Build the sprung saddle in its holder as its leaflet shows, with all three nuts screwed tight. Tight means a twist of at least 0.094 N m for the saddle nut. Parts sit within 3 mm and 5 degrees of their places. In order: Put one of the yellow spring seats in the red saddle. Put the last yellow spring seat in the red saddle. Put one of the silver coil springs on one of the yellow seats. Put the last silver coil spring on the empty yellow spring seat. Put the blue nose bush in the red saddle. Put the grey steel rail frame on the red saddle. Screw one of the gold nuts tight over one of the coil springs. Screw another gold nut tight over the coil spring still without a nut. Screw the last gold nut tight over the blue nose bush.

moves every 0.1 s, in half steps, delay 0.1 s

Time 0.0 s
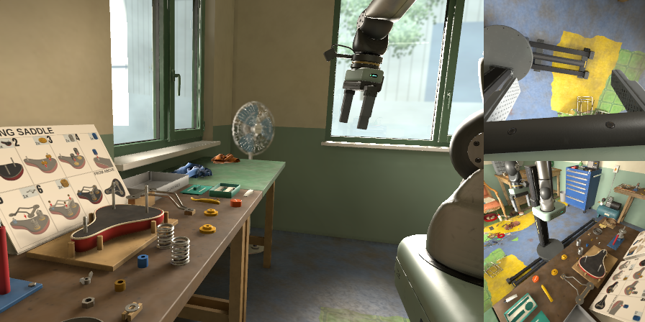C508 R567504441489599510496490599110e591413353

hold
R500494500
R500480500e500482500
R500464500e500464500
R500456500e500456500
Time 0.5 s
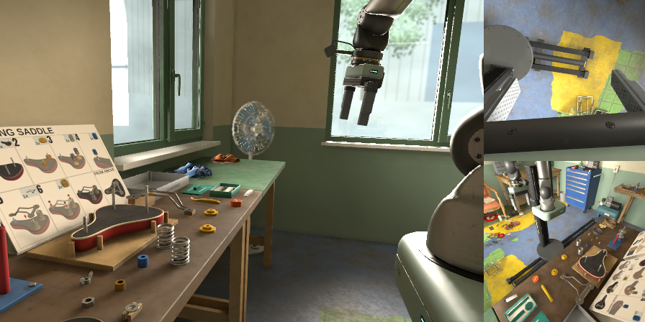C508 R567500441489599510496490599110e591411353

R500458500e500458500
R500466500e498458504
R500482500e498474504
hold
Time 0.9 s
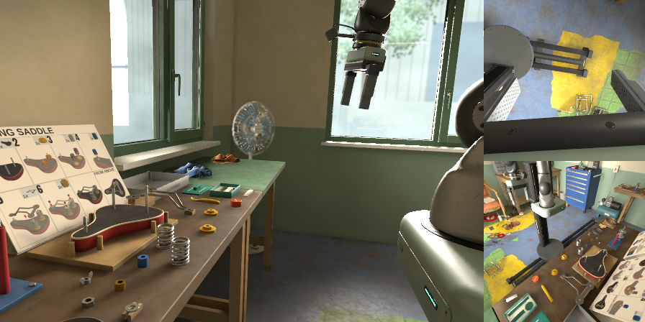C508 R567492441489599510496490599110e591402353

hold
hold
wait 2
R500502500499498498500
R500506500498492494500
